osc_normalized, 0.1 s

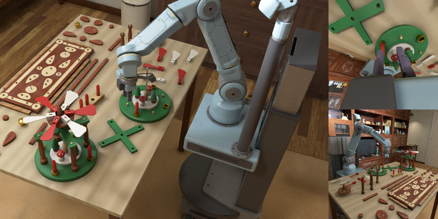R 416 278 122, 0 0 -100, 73 -68 0, 27. Base. Camera -42 1327 1163, 20 -69 -69, -93 -35 8

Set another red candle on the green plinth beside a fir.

[0.169, 0.043, -0.014, 0.006, 0.005, 0.075, 0.24, 0.000, 0.000, 0.000]
